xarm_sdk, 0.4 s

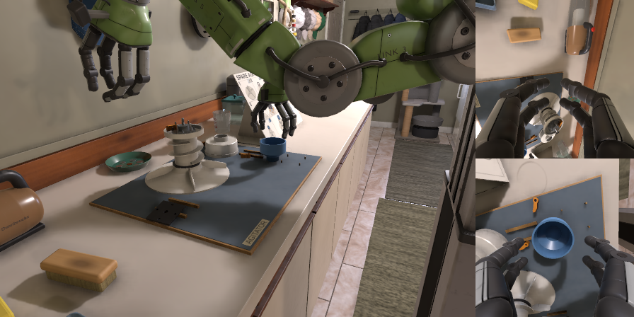R 397 -231 1027, 0 0 -100, -97 25 0, 95, tips 18 -56 146, 18 55 147, -18 55 147, -18 -55 147. L 491 288 1230, 47 0 -88, 88 0 47, 16, tips 19 16 146, 18 -16 146, -18 -16 146, -18 16 146. Base. Camera 50 659 1299, 44 -82 -36, -89 -46 -3
right.set_servo_cartesian([397.5, -231.1, 1027.4, -180.0, -0.1, -104.5])
right.set_gripper_position(643)
right.move_thumb(18.4, -56.0, 146.5)
right.move_index(18.4, 55.4, 146.6)
right.move_middle(-18.4, 55.4, 146.6)
right.move_ring(-18.4, -55.4, 146.6)
left.set_servo_cartesian([491.2, 287.8, 1230.1, 152.0, -0.2, 90.1])
left.set_gripper_position(111)
left.move_thumb(18.9, 16.4, 146.4)
left.move_index(18.4, -16.0, 146.2)
left.move_middle(-18.4, -16.5, 146.4)
left.move_ring(-18.4, 16.0, 146.5)
base.move(0.0, 0.0, 0.0)

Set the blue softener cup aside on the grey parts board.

right.set_servo_cartesian([398.3, -236.0, 1022.1, -180.0, -0.1, -104.5])
right.set_gripper_position(646)
right.move_thumb(18.4, -55.9, 146.6)
right.move_index(18.4, 55.6, 146.5)
right.move_middle(-18.4, 55.6, 146.5)
right.move_ring(-18.4, -55.7, 146.5)
left.set_servo_cartesian([490.3, 287.9, 1232.5, 152.0, -0.2, 90.1])
left.set_gripper_position(114)
left.move_thumb(18.9, 15.8, 146.4)
left.move_index(18.4, -15.9, 146.2)
left.move_middle(-18.4, -16.8, 146.3)
left.move_ring(-18.4, 16.3, 146.5)
base.move(0.1, 0.0, 0.0)
